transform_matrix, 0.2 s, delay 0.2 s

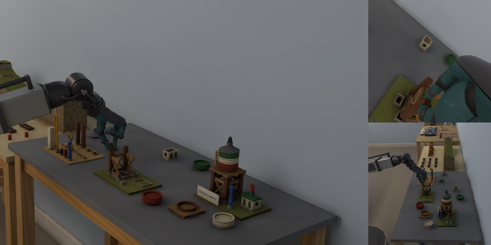R 697 -185 107, 2 0 -100, 99 -15 2, 0, tips 15 39 121, 17 61 122, 7 33 70, -8 29 64, -17 31 57. Base. Camera -337 -1490 678, 69 67 -28, 70 -71 5
matrix: 0.150 0.988 0.020 0.697 0.989 -0.150 0.001 -0.185 0.004 0.020 -1.000 0.107; gripper: 0.000; thumb: 0.015 0.039 0.121; index: 0.017 0.061 0.122; middle: 0.007 0.033 0.070; ring: -0.008 0.029 0.064; little: -0.017 0.031 0.057
base: 0.000 0.000 0.000

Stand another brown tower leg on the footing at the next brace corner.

matrix: 0.150 0.988 0.021 0.697 0.989 -0.150 0.000 -0.185 0.004 0.021 -1.000 0.095; thumb: 0.016 0.052 0.116; index: 0.018 0.047 0.118; middle: 0.007 0.032 0.070; ring: -0.008 0.029 0.063; little: -0.016 0.031 0.058
